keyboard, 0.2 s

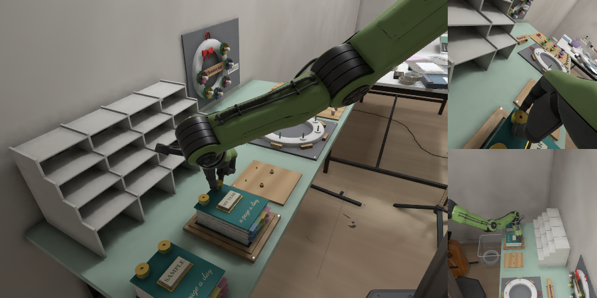R -35 439 546, 0 100 6, 34 -6 94, 9, tips 15 30 124, 16 64 125, 7 44 63, -10 43 56. Base. Camera 518, -3 53 85, 100 5 0

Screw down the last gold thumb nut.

> f1 i2 e9 j3 x9
